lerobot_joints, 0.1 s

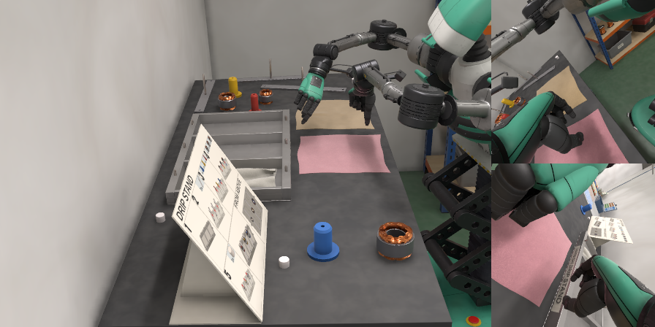R joints 114 74 -92 117 98 -50 -43, 547 -207 88, 43 -9 -90, 24 97 1, 18, tips 15 24 124, 15 70 126, 6 43 74, -10 40 66, -21 39 60. L joints 118 14 -93 105 112 -51 -17, 356 -162 77, 0 0 -100, 24 97 0, 18, tips 15 -24 125, 15 -70 126, 7 -43 74, -10 -40 66, -21 -39 60. Torso joints 141. Base. Camera 925 1500 845, -9 -88 -46, -99 14 -7
{"right_j1.pos": 114.1, "right_j2.pos": 74.2, "right_j3.pos": -92.4, "right_j4.pos": 116.9, "right_j5.pos": 98.2, "right_j6.pos": -49.7, "right_j7.pos": -43.1, "right_grip.pos": 19, "right_thumb_x.pos": 15.2, "right_thumb_y.pos": 23.9, "right_thumb_z.pos": 124.4, "right_index_x.pos": 14.8, "right_index_y.pos": 70.3, "right_index_z.pos": 125.8, "right_middle_x.pos": 6.4, "right_middle_y.pos": 43.5, "right_middle_z.pos": 74.0, "right_ring_x.pos": -10.0, "right_ring_y.pos": 40.1, "right_ring_z.pos": 65.8, "right_little_x.pos": -21.3, "right_little_y.pos": 39.2, "right_little_z.pos": 59.6, "left_j1.pos": 117.9, "left_j2.pos": 14.1, "left_j3.pos": -93.5, "left_j4.pos": 105.3, "left_j5.pos": 112.0, "left_j6.pos": -50.8, "left_j7.pos": -17.3, "left_grip.pos": 18, "left_thumb_x.pos": 15.0, "left_thumb_y.pos": -24.1, "left_thumb_z.pos": 124.6, "left_index_x.pos": 15.2, "left_index_y.pos": -69.9, "left_index_z.pos": 125.9, "left_middle_x.pos": 6.6, "left_middle_y.pos": -43.5, "left_middle_z.pos": 73.7, "left_ring_x.pos": -9.9, "left_ring_y.pos": -40.0, "left_ring_z.pos": 65.8, "left_little_x.pos": -21.5, "left_little_y.pos": -38.7, "left_little_z.pos": 59.6, "t1.pos": 140.9, "forward.pos": 0.0, "left.pos": 0.0, "turn_left.pos": 0.0}

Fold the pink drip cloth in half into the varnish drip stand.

{"right_j1.pos": 111.9, "right_j2.pos": 75.1, "right_j3.pos": -93.7, "right_j4.pos": 117.9, "right_j5.pos": 96.1, "right_j6.pos": -47.2, "right_j7.pos": -43.1, "right_grip.pos": 19, "right_thumb_x.pos": 15.1, "right_thumb_y.pos": 24.1, "right_thumb_z.pos": 124.4, "right_index_x.pos": 14.6, "right_index_y.pos": 70.3, "right_index_z.pos": 125.8, "right_middle_x.pos": 6.4, "right_middle_y.pos": 43.4, "right_middle_z.pos": 73.8, "right_ring_x.pos": -10.0, "right_ring_y.pos": 40.4, "right_ring_z.pos": 65.6, "right_little_x.pos": -21.4, "right_little_y.pos": 39.2, "right_little_z.pos": 59.4, "left_j1.pos": 117.1, "left_j2.pos": 14.6, "left_j3.pos": -95.6, "left_j4.pos": 109.6, "left_j5.pos": 108.5, "left_j6.pos": -47.6, "left_j7.pos": -13.7, "left_grip.pos": 18, "left_thumb_x.pos": 15.0, "left_thumb_y.pos": -24.6, "left_thumb_z.pos": 124.8, "left_index_x.pos": 15.1, "left_index_y.pos": -70.2, "left_index_z.pos": 125.9, "left_middle_x.pos": 6.6, "left_middle_y.pos": -43.5, "left_middle_z.pos": 73.3, "left_ring_x.pos": -9.9, "left_ring_y.pos": -39.9, "left_ring_z.pos": 65.7, "left_little_x.pos": -21.3, "left_little_y.pos": -38.7, "left_little_z.pos": 59.7, "t1.pos": 141.3, "forward.pos": -0.2, "left.pos": -0.1, "turn_left.pos": 0.0}
